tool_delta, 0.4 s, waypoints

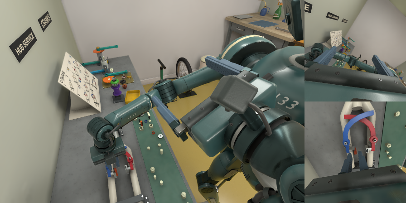R -180 580 330, 0 100 0, 91 1 41, 19. L 50 160 243, -43 7 90, 82 -38 42, 110. Base. Camera 1518, -3 63 77, 100 5 0

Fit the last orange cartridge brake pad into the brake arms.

R539535488499500423506 L500500500 B500500500
